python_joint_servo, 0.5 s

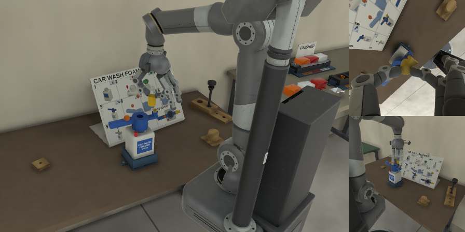R joints 3 -2 1 109 -24 85 132, 478 -14 286, 1 0 -100, -93 -36 -1, 19, tips 0 -25 159, 30 96 176, 0 17 161, -30 96 176. Torso joints 630. Base. Camera -362 815 911, 56 -64 -52, -73 -69 6
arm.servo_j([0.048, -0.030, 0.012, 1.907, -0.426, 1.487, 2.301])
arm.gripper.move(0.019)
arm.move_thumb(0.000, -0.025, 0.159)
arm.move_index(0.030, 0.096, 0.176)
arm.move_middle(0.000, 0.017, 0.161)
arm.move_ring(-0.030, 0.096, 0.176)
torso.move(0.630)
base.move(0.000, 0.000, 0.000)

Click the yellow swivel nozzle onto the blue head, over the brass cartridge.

arm.servo_j([0.060, -0.029, -0.001, 1.945, -0.423, 1.454, 2.300])
arm.gripper.move(0.004)
arm.move_thumb(0.000, -0.016, 0.154)
arm.move_middle(0.000, 0.004, 0.154)
arm.move_ring(-0.030, 0.095, 0.176)
